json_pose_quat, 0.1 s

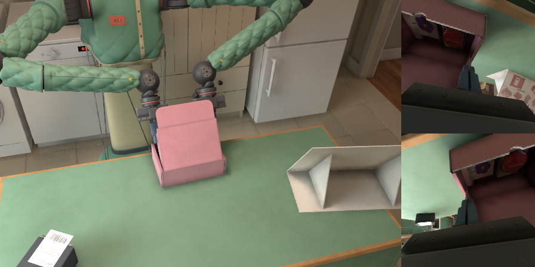R 734 -8 136, 62 0 -79, 4 100 3, 2. L 734 202 137, 62 0 -79, -4 100 -3, 2. Base. Camera 1786 -204 1092, -72 24 -66, 30 95 3
{"right": {"position": [0.734, -0.008, 0.136], "rotation": [0.326, 0.022, 0.945, 0.008], "gripper": 0.002}, "left": {"position": [0.734, 0.202, 0.137], "rotation": [0.328, -0.021, 0.945, -0.007], "gripper": 0.002}, "base": [0.000, 0.000, 0.000]}

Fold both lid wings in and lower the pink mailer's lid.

{"right": {"position": [0.724, -0.009, 0.116], "rotation": [0.410, 0.026, 0.911, 0.011], "gripper": 0.000}, "left": {"position": [0.725, 0.202, 0.116], "rotation": [0.408, -0.021, 0.913, -0.010], "gripper": 0.000}}
